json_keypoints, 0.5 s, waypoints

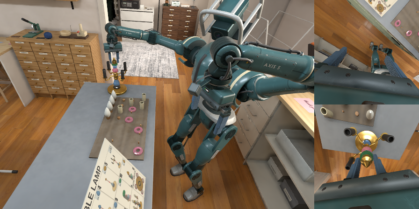R 480 -481 238, 0 0 -100, 100 -3 0, 36. L 370 348 401, 0 0 -100, 0 -100 0, 110. Base. Camera 688 653 763, -34 -71 -62, -92 40 5
{"right": {"points": [480.0, -481.4, 358.2, 452.0, -480.6, 238.2, 508.3, -482.3, 238.2]}, "left": {"points": [369.9, 348.3, 521.4, 370.1, 283.3, 401.4, 369.9, 413.3, 401.4]}, "base": [0.0, 0.0, 0.000]}

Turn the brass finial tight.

{"right": {"points": [480.1, -481.5, 357.8, 463.5, -504.0, 237.8, 496.8, -458.6, 237.9]}, "left": {"points": [369.9, 348.3, 521.6, 370.0, 283.3, 401.6, 369.9, 413.3, 401.6]}, "base": [0.0, 0.1, 0.000]}
